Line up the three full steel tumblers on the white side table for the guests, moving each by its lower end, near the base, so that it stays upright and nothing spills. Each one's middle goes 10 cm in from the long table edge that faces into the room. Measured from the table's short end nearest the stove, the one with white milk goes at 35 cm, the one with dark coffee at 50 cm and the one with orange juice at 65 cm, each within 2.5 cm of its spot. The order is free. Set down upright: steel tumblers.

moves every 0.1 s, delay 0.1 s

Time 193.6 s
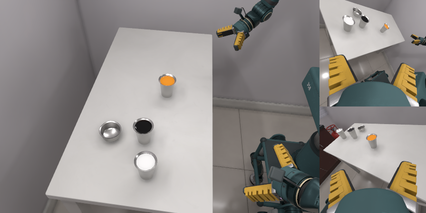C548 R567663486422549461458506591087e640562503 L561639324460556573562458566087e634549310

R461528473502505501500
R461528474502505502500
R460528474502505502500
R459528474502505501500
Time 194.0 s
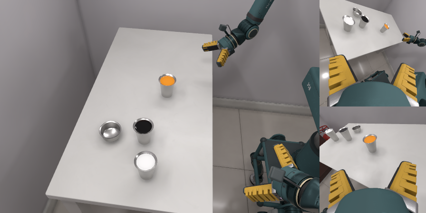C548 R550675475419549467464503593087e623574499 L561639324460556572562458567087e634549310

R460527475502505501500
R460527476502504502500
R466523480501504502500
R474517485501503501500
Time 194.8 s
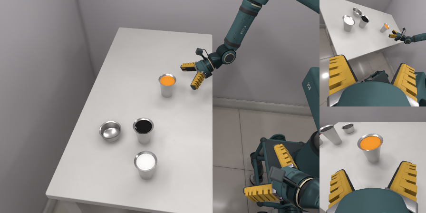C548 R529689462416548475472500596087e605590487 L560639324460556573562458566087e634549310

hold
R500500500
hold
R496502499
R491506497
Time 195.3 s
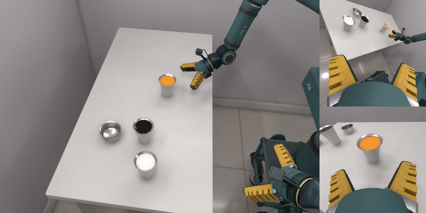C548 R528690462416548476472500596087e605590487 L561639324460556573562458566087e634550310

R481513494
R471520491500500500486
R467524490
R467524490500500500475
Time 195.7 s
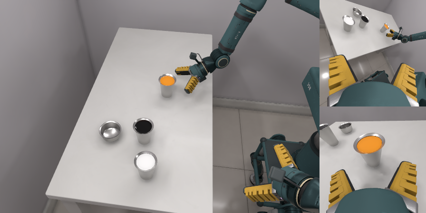C548 R519696459416548475472500596087e599601483 L560639324460556573562458566087e634550310

R473518492
R481510495
R489504497
hold
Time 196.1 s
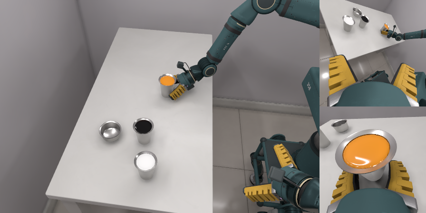C548 R509703456416548475472500596063e596610479 L560639324460556573562458566087e634549310

hold
R500500500500500500492
R500500500
hold
hold
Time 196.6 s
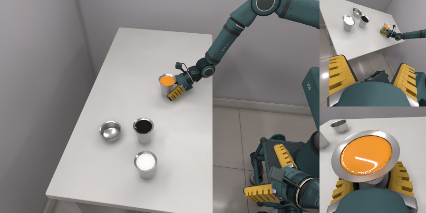C548 R508703456416548475472500596057e596610479 L560639324460556573562458566087e634550310

R500500500500500500482
hold
hold
R500496500
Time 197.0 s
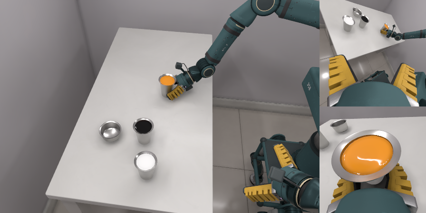C548 R508703456416548475472500596052e596610479 L560639324460556573562458566087e634550310

R500491500
R500485500
R500483500
R500486500
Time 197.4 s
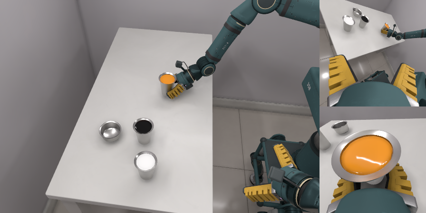C548 R509699456416548475472500596052e597605479 L560639324460556573562458566087e634550310

hold
hold
hold
hold
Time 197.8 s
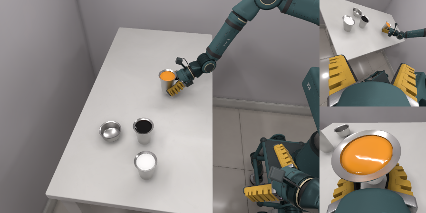C548 R508696456416548475472500596052e597604479 L560639324460556573562458566087e634550310

R503499503
R507499506500501501500
R509498509500502501500
R511498510500502500500
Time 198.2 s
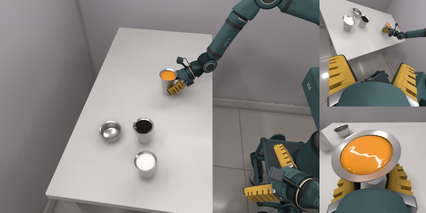C548 R511696458415547477473500596052e598603481 L560639324460556573562458566087e634550310

R514498513500503500500
R518497516500503500500
R521496519500503500500
R523497521500504500500
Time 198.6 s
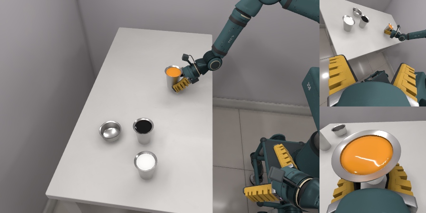C548 R517695464414547480477500597052e601598484 L560639324460556573562458566087e634550310

R525498524500505500500
R525499523500505500500
R525501522500505500500
R524505521500505500500
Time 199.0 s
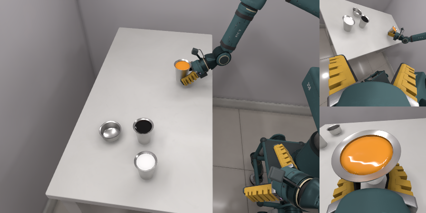C548 R528695474413547486484500599052e605594489 L560639324460556573562458566087e634550310

R521507519500505500500
R518509516500504500500
R515512513500503500500
R512515510500502500500
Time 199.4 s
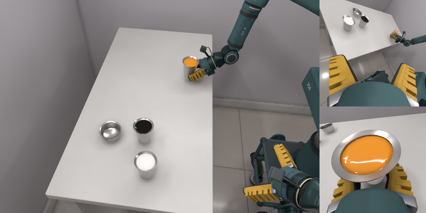C548 R538699482412547492491500600052e606596493 L560639324460556573562458566087e634550310

R506512506
R502508502500501500518
hold
R500501500
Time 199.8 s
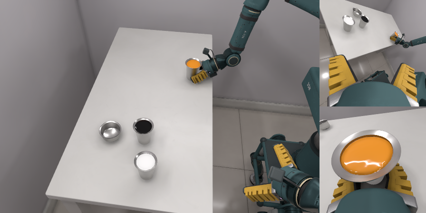C548 R539703484412547493493500600052e606599494 L560639324460556573562458566087e634550310

hold
hold
hold
hold
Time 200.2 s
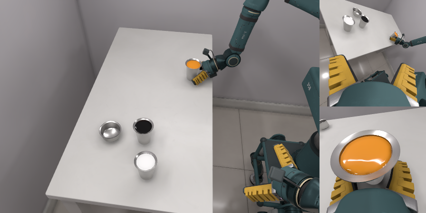C548 R539703484412547494493500600073e606599494 L560639324460556573562458566087e634550310

hold
R508498499500500500514
R518497496500499500500
R529494488500498500500
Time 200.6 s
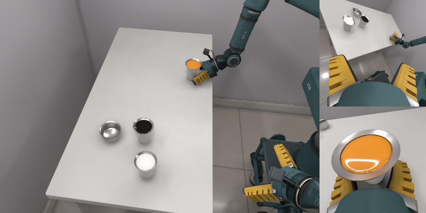C548 R542702483412547493493500600073e607598495 L560639324460556573562458566087e634550310

R534493477500497500500e506490504
R532491465500495500500e501490496
R522491457500493500500e496492489
R508491451500491500500e491493482
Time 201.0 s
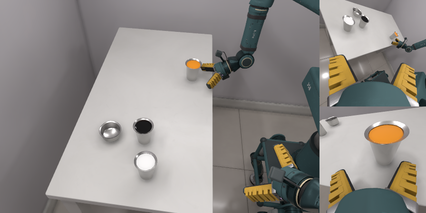C548 R556699469413548487485500599087e607593493 L561639324460556573562458566087e634550310

R496491450500491500500e489494478
R484491452500491500500
R476491454500491500500
R470491457500491500500
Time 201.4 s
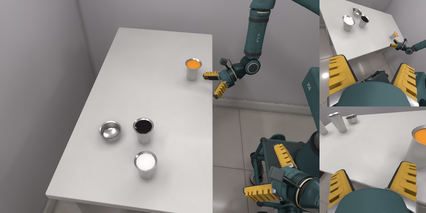C548 R550695448415547475472500596087e602591483 L561639324460556573562458566087e634550310

R468493461500492500500
R464493461500492500500
R464493463500493500500
R462493464500493500500
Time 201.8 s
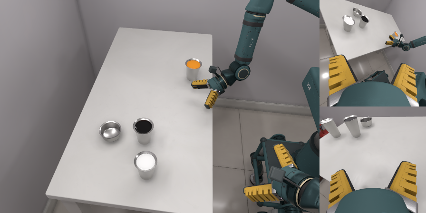C548 R537692434418547467462500593087e598591473 L560639324460556572562458566087e634550310

R461494465500494500500
R462495466500495500500
R461496465500495500500
R462497466500496500500
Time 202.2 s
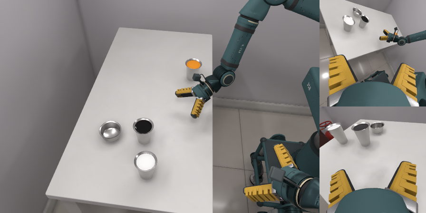C548 R520690418422547460454500589087e594596464 L560639324460556572562458566087e634550310

R464498468
R472499475
R481501483
R490501491500501500500
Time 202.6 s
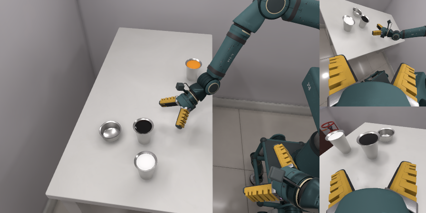C548 R506689406423547458452500588087e591603455 L560639324460556573562458566087e634550310

R496501495
R499500498
hold
hold
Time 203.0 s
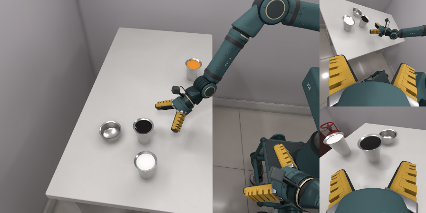C548 R504689404423548458452500588087e591603453 L560639324460556573562458566087e634550310

hold
R494504497
R488509493
R479516488
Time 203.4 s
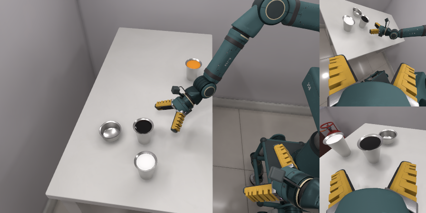C548 R502690403423548458452500588087e590607452 L561639324460556573562458566087e634550310

R471522485500500500486
R469524483
R471522483500500500475
R478514487
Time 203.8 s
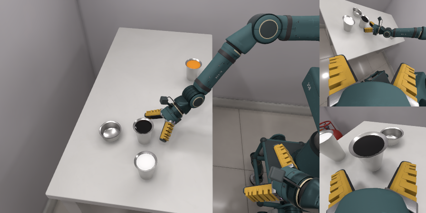C548 R490699397423548458452500588087e589628445 L560639324460556572562458566087e634550310

R485508494
R492503499
hold
hold
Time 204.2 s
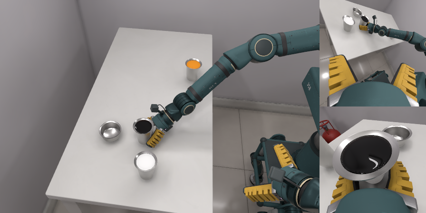C548 R485703394423548458452500588063e590637443 L560639324460556573562458566087e634550310

R500500500500501500492
hold
hold
hold
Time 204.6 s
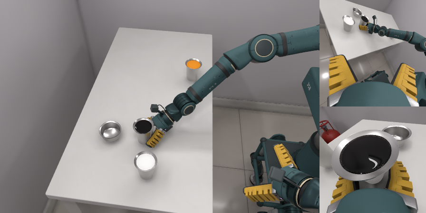C548 R485703394422548459453500588057e590637443 L560639324460556573562458566087e634550310

R500500500500500500482
hold
hold
hold
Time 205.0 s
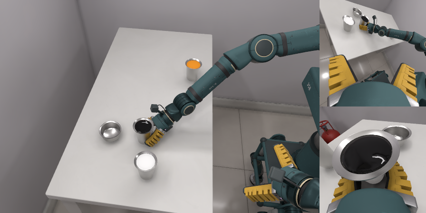C548 R485703394422548459453500588052e590637443 L560639324460556573562458566087e634550310

R500499500
R500494500
R500488499
R500484500
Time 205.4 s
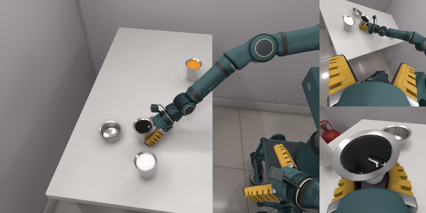C548 R485701394422548459453500588052e590634443 L560639324460556573562458566087e634550310

R500483500
R500489500
hold
hold
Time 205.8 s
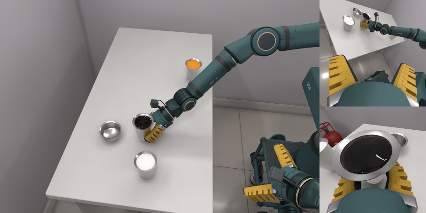C548 R485696394423548459453500588052e589628443 L560639324460556573562458566087e634550310

hold
hold
R502499503
R504499505
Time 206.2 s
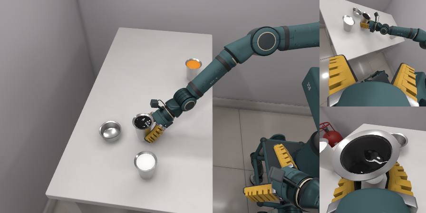C548 R485696394422548459453500588052e589628443 L560639324460556573562458566087e634550310

R507499507
R509499509
R512498513500501500500e499482512
R515498517e501479515
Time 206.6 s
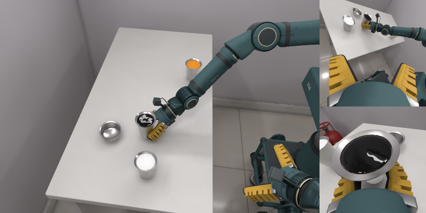C548 R489696398422548459454500589052e589622446 L560639324460556573562458566087e634550310

R519498522500501500500e501476517
R522498524500501500500
R526496529500502500500
R529497531500502500500
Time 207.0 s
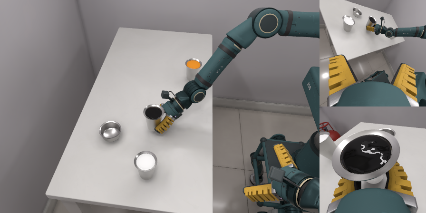C548 R497695407421548461455500589052e590611454 L560639324460556573562458566087e633549310

R530495533500502500500
R531495534500502500500
R531496535500502500500
R532498535500503500500
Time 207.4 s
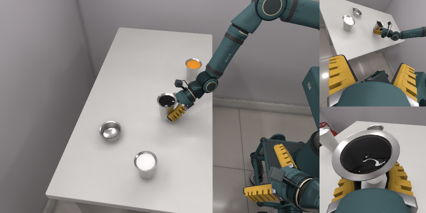C548 R512693423420547464459499591052e593600464 L560639324460556573562458566087e633549310

R531501533e510489527
R529504531499502500500
R525506528499502500500
R523508525500502500500
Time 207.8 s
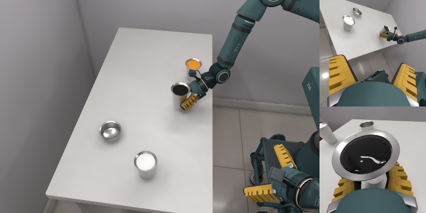C548 R524694436419547466462500592052e597596475 L560639324460556573562458566087e633549310

R520509521500502499500
R517511518500502500500
R513512514
R510513511500501500500
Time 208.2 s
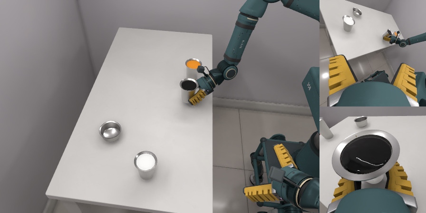C548 R532699444418547469464500593052e599598480 L560639324460556573562458566087e633549310

R506510506
R503508502500501500519
R500504501
R500501500
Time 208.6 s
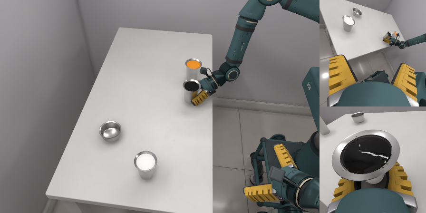C548 R534703447417547470466500594052e598601481 L560639324460556573562458566087e633549310

hold
hold
hold
hold
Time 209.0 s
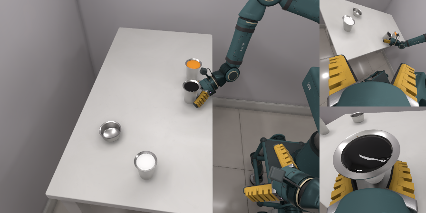C548 R534703447417547470466500594073e598601481 L560639324460556573562458566087e633549310

hold
R505499502500500500514 L495505502500499501500
R513497505 L487512506499498503500
R524494508 L478522510498496505500
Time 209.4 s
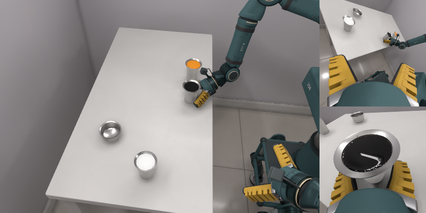C548 R537702448417547470466500594077e599600482 L558641326458556572562459567087e631551310

R534490509 L470529514497494507500
R539487508 L466533515496493508500
R542485507 L464535516496492508500
R540484506 L465536515496492508500
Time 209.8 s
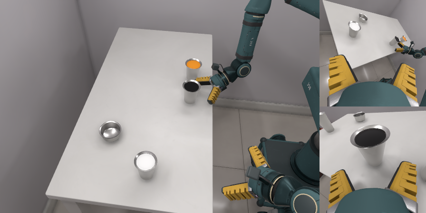C548 R553697451417547470466500594087e604593487 L544655332446554565559469575087e620560307

R538485505 L464536515495492508500
R528489504 L464536515494492508500
R517493502 L464535516494491508500
R508497501 L464535516493491508500
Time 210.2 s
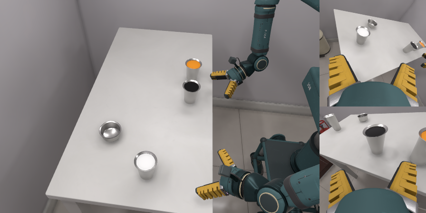C548 R565692453417547470466500594087e608587490 L531668338435552556554480582087e608575305

L463535516493492507500
L463534516493492507500
R499500500 L466530515493492506500
L472524512494493505500
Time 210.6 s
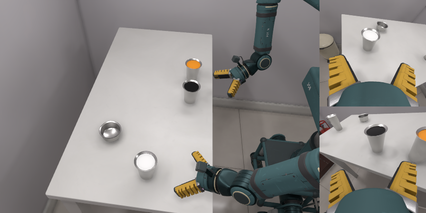C548 R566692453417547470466500594087e608587490 L515683345424549543546493589087e594589312

L481516507495495504500
L489509503
L495504502
hold
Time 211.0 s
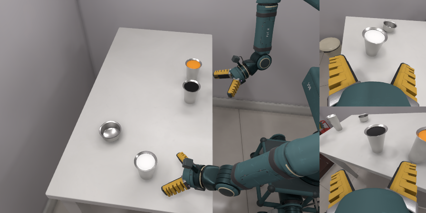C548 R566692453417547470466500594087e608587490 L508689348420548536541500591087e590594317

hold
hold
L494504502
L487509505
